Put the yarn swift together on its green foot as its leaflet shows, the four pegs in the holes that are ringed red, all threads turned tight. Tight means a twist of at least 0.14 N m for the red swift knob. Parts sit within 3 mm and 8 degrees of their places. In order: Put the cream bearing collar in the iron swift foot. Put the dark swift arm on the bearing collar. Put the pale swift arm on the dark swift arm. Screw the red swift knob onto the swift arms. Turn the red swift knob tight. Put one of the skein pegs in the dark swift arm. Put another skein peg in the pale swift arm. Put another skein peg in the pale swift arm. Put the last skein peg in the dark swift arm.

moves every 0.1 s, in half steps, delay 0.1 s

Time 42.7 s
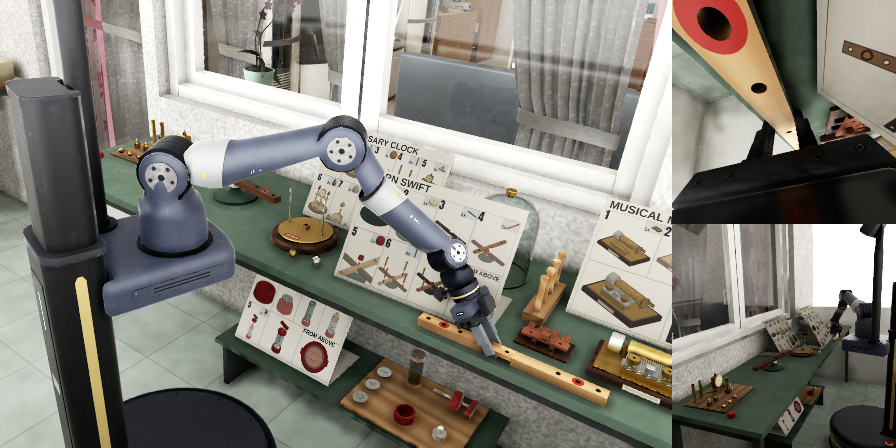C527 R602699502550579464558500581029e511596527

R500434500
R500402500
R498378503500498500500
R493370505500494500500
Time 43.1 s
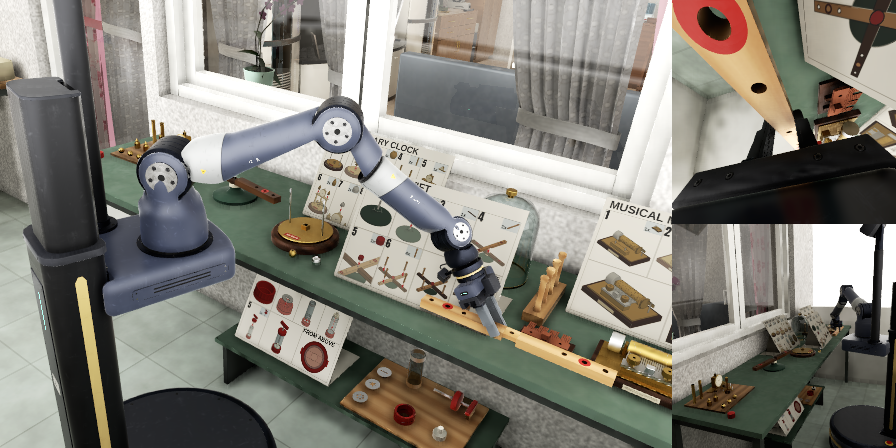C527 R602683502550579465558500581029e508586527

R489372511498490499500
R482372519498488499500
R470378532500486500500
R458382544500486500500
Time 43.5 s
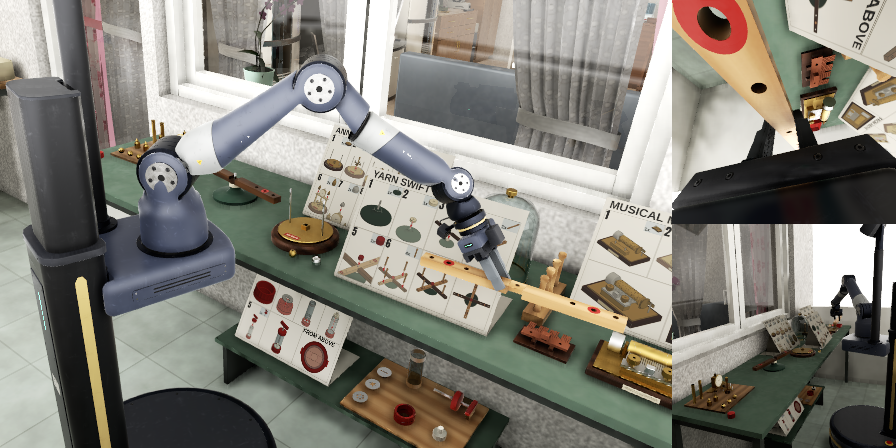C527 R599656506553579468552500586029e499567528

R447394558500486500500
R436410569500486500500
R427430577500484500500
R419446587500484500500
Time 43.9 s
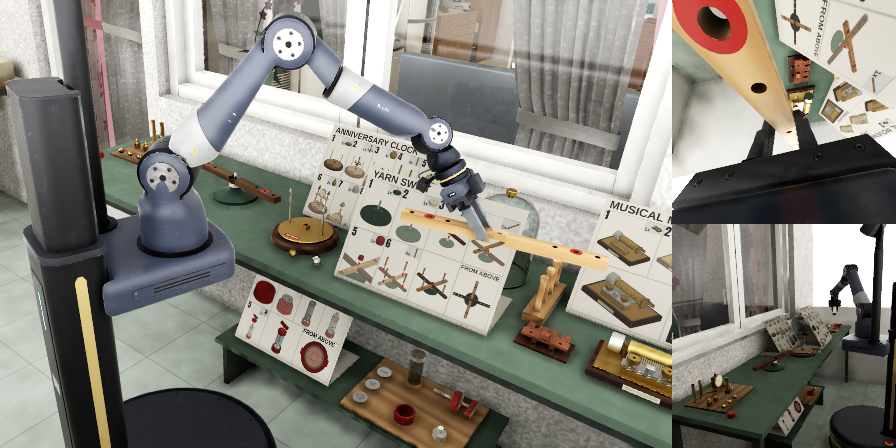C527 R587634519556579474542500591029e483548533

R414462593500482500500
R409476597500482500500
R409488597500482500500
R408496598500482500500
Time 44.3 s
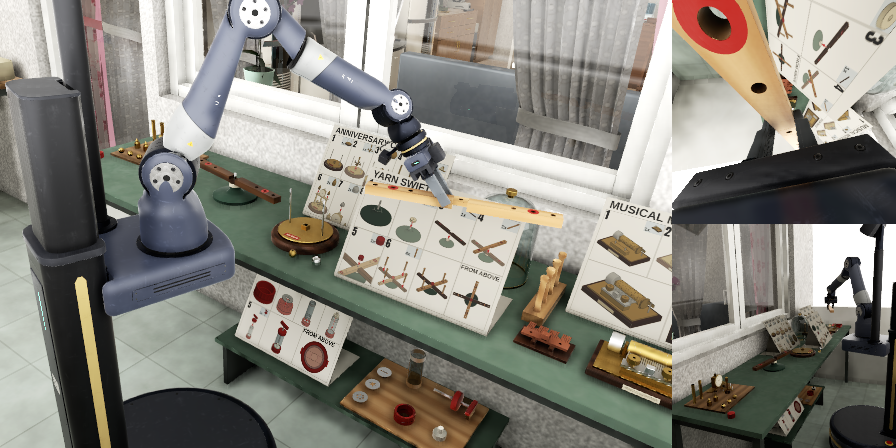C527 R568626538559579481530500595029e466536538

R409502597502482501500
R408504598502480501500
R408502598500480500500
R410502599500480500500
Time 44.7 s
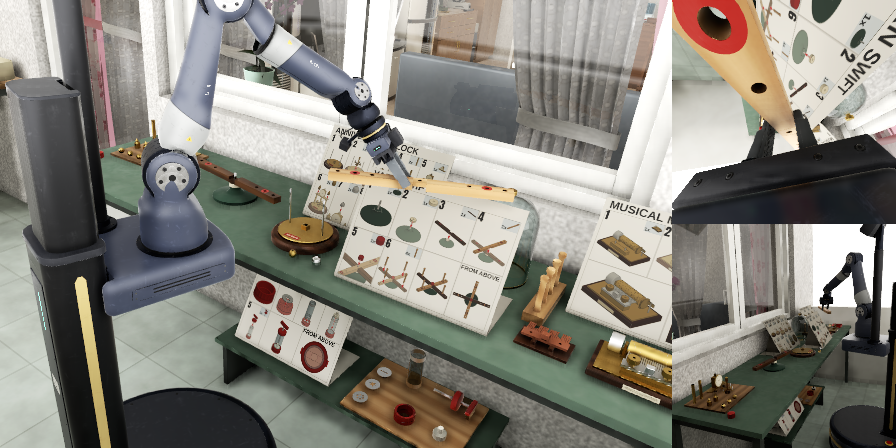C527 R548626559561579490516500599029e451530542

R410504599502480501500
R407504600502480501500
R407502600500480500500
R407502600500478500500
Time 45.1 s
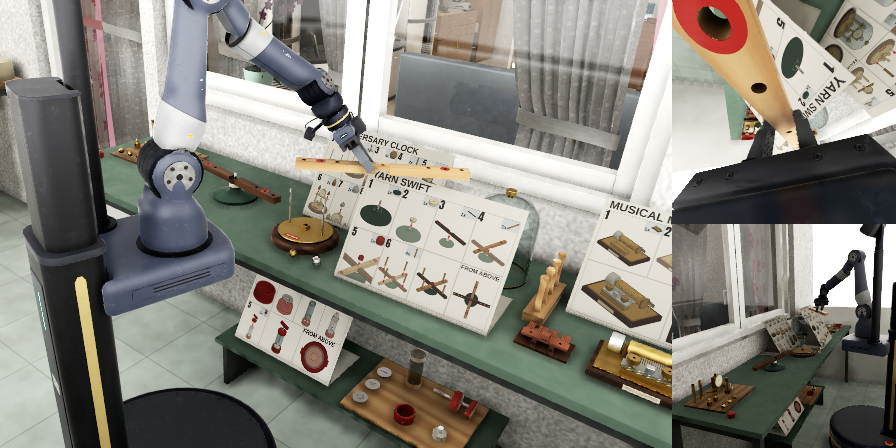C527 R529626580562579499502500600029e440528544

R408504598502478501500
R408504598502478501500
R408502601500478500500
R407502600500480500500
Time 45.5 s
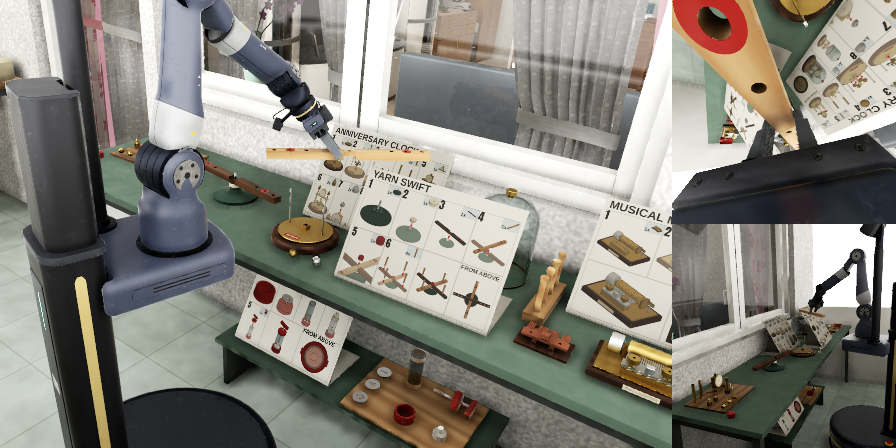C527 R509626601561579508486501599029e433527545

R407504600502480501500
R408504598502478501500
R407504600502478501500
R406502601503480500500
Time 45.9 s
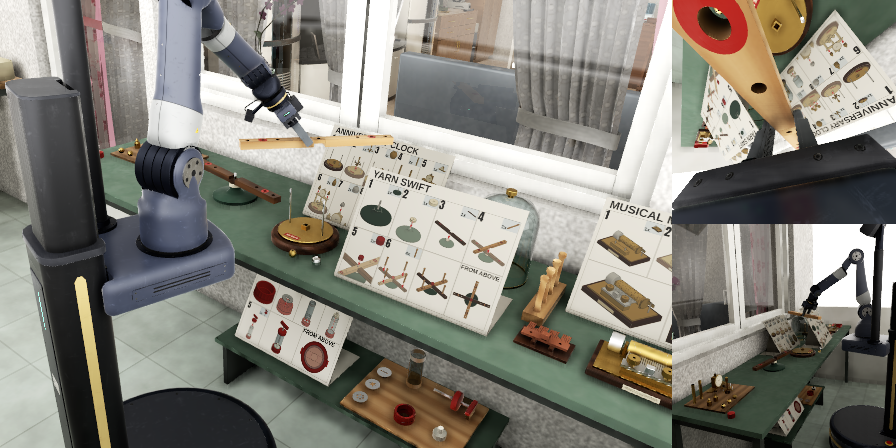C527 R489626622559579517471501596029e430527550

R407504600500480500500
R407504600500480500500
R408504598502482501500
R406502597502482501500
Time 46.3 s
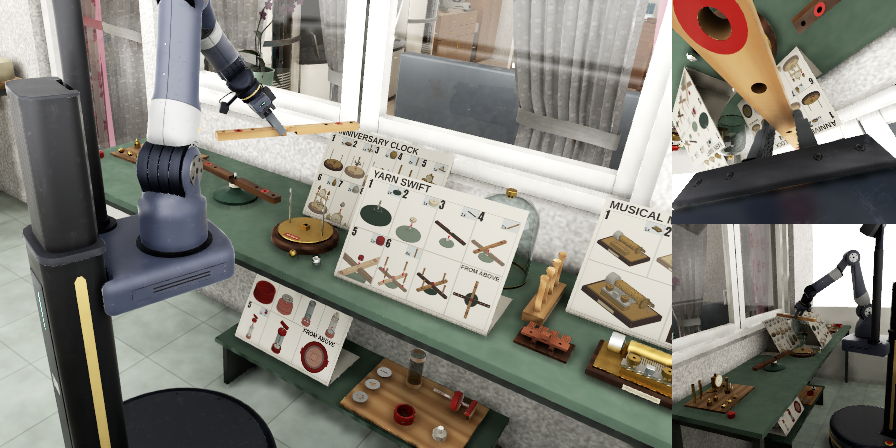C527 R469626643556579525458501591029e427530560

R406508597503480500500
R408520595503480500500
R410534592500482500500
R417550587500484500500
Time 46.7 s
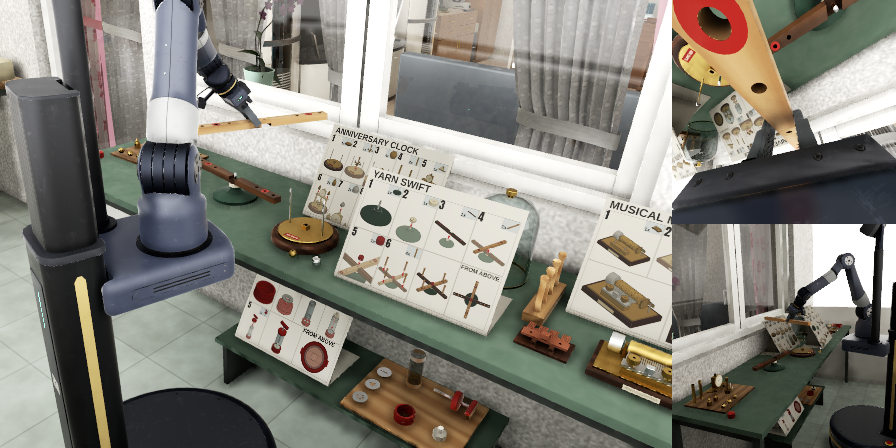C527 R449629663552579533446500584029e422535573

R420570582502484501500
R426586575503484500500
R438598563503484500500
R448608553502486501500
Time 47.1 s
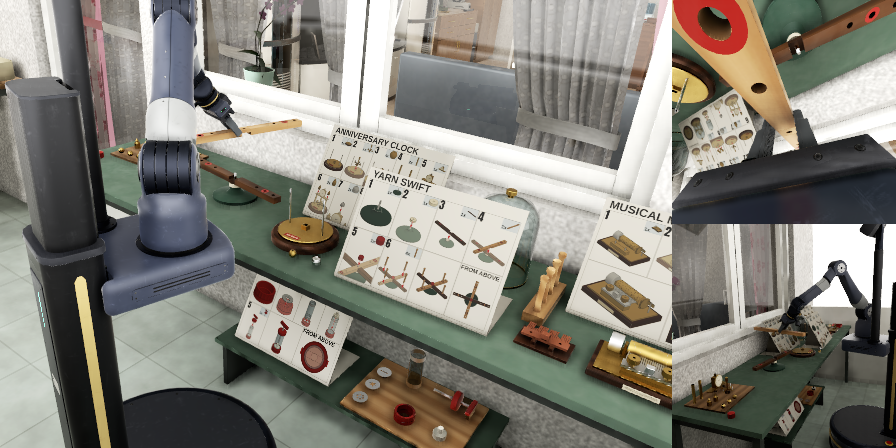C527 R433644681548579538437501578029e415546590

R454614545500486500500
R458612541500488500500
R466596534502490501500
R477570523
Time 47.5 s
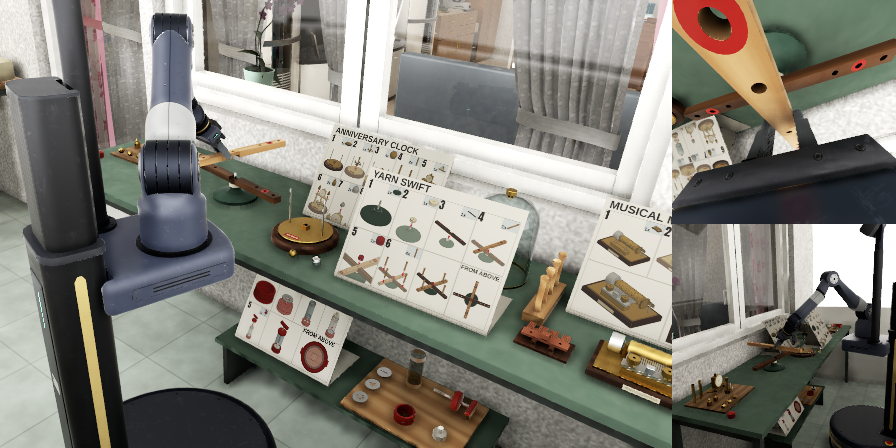C527 R423667691544579542430501572029e409561604

R487540513503496500500
R495518503
hold
R500500497500500500500
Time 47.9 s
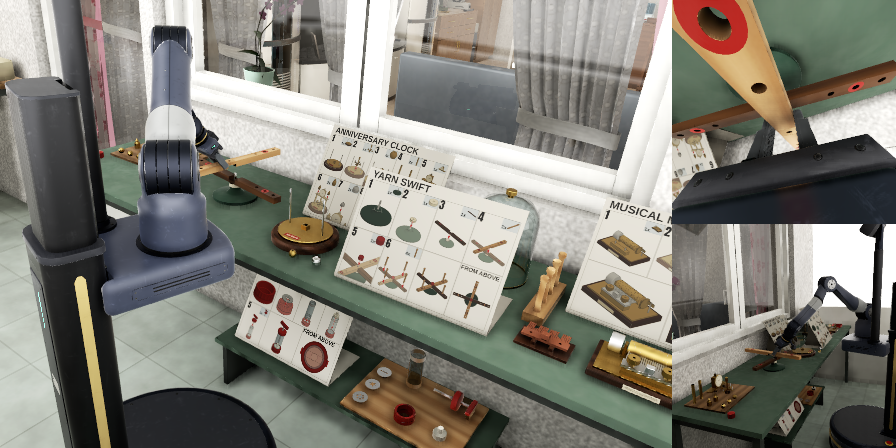C527 R421675693543579544428500570029e407569609

hold
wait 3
R502500497
hold
R502498497
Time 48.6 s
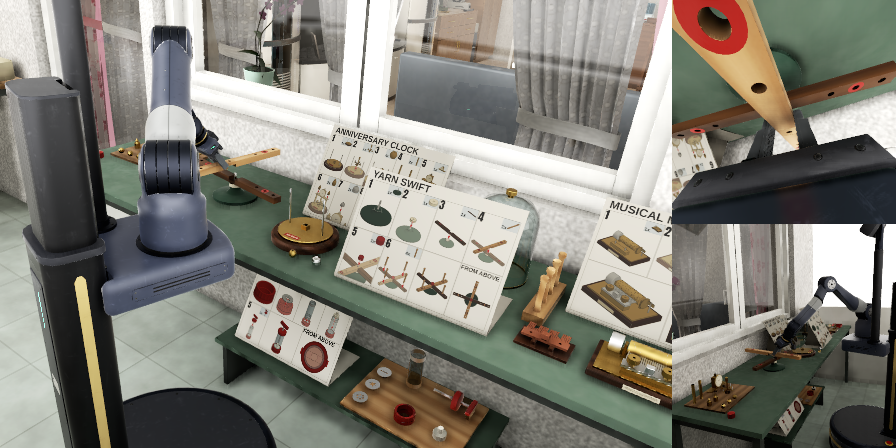C527 R421675693543579544428500570029e407569609

hold
hold
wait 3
R510502490
R519504482
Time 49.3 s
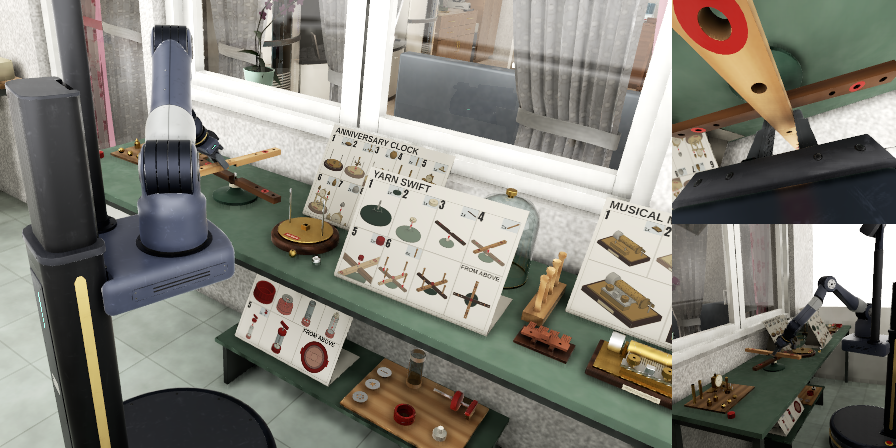C527 R421674693543579544428500570029e408569609

R522508479
R519514482
R514522485
R507526491
